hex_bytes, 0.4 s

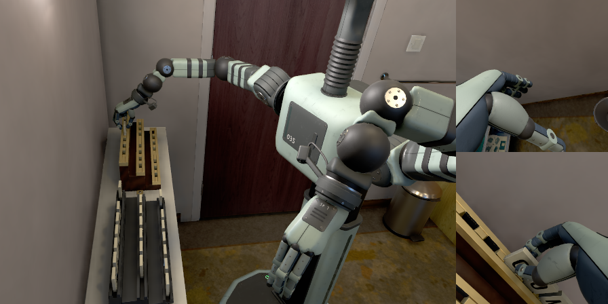R -327 700 1182, -8 100 -2, -97 -8 -25, 13, tips 12 26 104, 20 52 105, 5 51 105, -8 36 47. L 141 428 358, 0 100 0, 67 0 74, 81, tips 13 10 103, 18 -89 104, 3 -89 105, -11 -90 102. Base. Camera 862, 5 55 83, 100 -10 0

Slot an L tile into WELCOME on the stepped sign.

80A810747800800800D158008008008008008008008127FF8017ED84D800800800800800800000800800800800800800800800800800800800800800800
